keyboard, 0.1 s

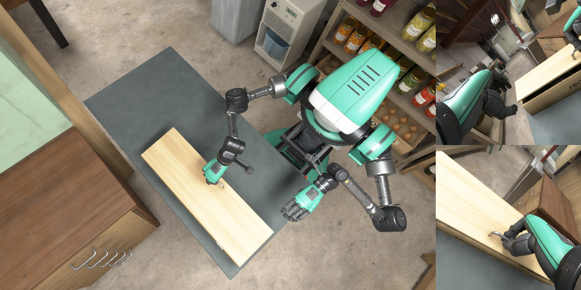R 47 1128 297, 5 100 4, -73 6 -68, 0, tips 15 41 123, 24 51 126, 6 49 123, -10 42 56, -22 42 51. L 313 1050 170, -36 88 -30, 67 47 57, 42, tips 14 -18 124, 21 -75 125, 4 -75 125, -13 -75 121, -28 -77 109. Base. Camera 1264, 4 93 37, 100 -5 0

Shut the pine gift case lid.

R> f1 w1
